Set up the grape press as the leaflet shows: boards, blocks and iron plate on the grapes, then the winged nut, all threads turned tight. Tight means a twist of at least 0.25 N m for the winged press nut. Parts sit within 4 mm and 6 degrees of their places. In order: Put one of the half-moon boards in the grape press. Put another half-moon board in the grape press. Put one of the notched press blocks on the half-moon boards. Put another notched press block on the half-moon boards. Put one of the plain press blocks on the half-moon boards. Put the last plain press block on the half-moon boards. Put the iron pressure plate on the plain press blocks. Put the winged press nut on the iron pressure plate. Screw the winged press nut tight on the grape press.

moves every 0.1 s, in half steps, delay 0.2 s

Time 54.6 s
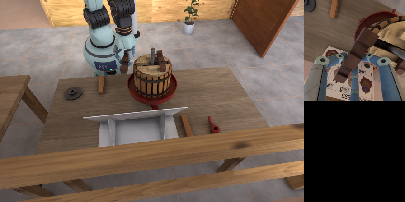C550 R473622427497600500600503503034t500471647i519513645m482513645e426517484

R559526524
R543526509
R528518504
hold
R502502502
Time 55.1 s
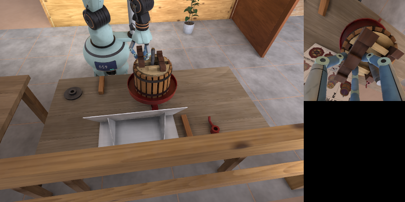C550 R488627437497600501599503513034t500471647i519514645m482513645e432519481

hold
hold
R504514501498498500500
R509526504
R509526504498498502500
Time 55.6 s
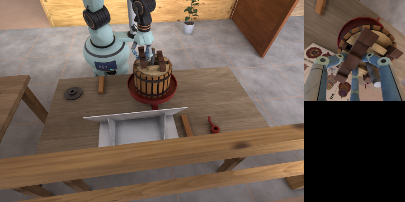C550 R489628437498600501599502513034t500471647i519514645m482513645e433519480

R507516503498498502500
R507508503
R507504503
R506506501
R502508500
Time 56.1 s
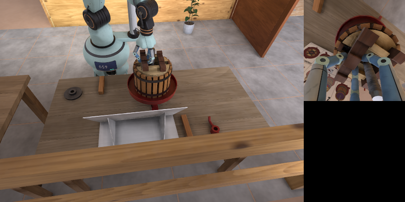C550 R491633438496600500599504514034t500471647i519514645m482513645e436520478

R500508500
R500508500
R500510500
R500510500
hold
